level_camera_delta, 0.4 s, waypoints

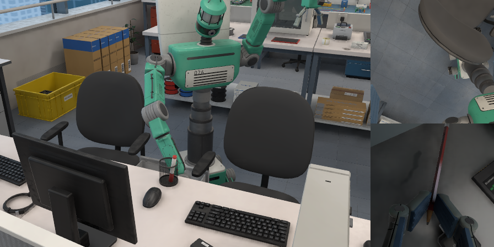R -147 1137 1399, -66 70 -27, -37 1 93, 7. L 563 335 1754, 0 100 0, -92 0 -39, 116. Base. Camera 1171, 0 43 90, 100 -1 0

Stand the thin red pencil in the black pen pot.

R504409611501503468494 L499499501500500500500 B500500500
